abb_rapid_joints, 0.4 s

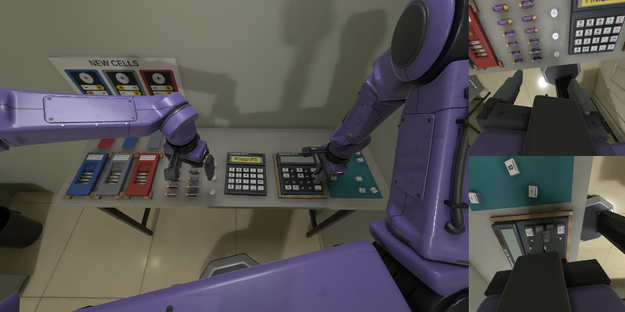R joints 143 1 -24 127 43 -25 48, 366 -376 65, 0 0 -100, -99 12 0, 15. L joints 125 24 61 113 93 80 -158, 408 44 181, 0 0 -100, -50 -87 0, 94. Torso joints 747. Base. Camera 120 -14 649, 55 -12 -83, -21 -98 0
T_ROB_R: MoveAbsJ [142.6,1.3,-23.7,126.8,43.3,-25.4,48.4], vmax, fine, tool0;
T_ROB_R: g_MoveTo 14.7;
T_ROB_L: MoveAbsJ [124.7,24.3,61.1,113.0,93.2,80.1,-157.5], vmax, fine, tool0;
T_ROB_L: g_MoveTo 94.0;
Set_torso [747.2];
Set_base [0.0,0.0,0.0];

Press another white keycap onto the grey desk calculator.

T_ROB_R: MoveAbsJ [144.1,-3.1,-15.6,133.5,48.6,-19.6,53.6], vmax, fine, tool0;
T_ROB_R: g_MoveTo 0.0;
T_ROB_L: MoveAbsJ [124.6,24.2,61.1,112.9,93.2,80.0,-157.5], vmax, fine, tool0;
